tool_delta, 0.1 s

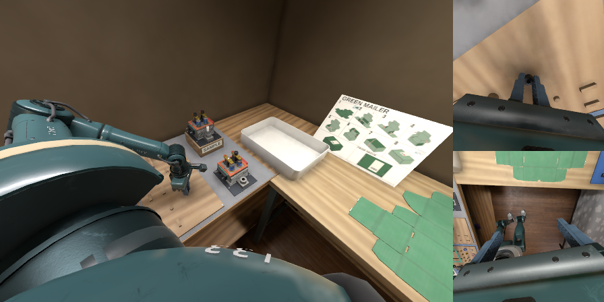R 453 89 -8, 0 100 0, 79 0 -62, 110. L -172 562 370, -1 100 0, -9 0 -100, 16. Base. Head 38 42. Camera 582, 0 67 74, 100 0 0

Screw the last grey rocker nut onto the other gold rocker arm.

R500500500 L506495481500500487493 B500500500 E499500
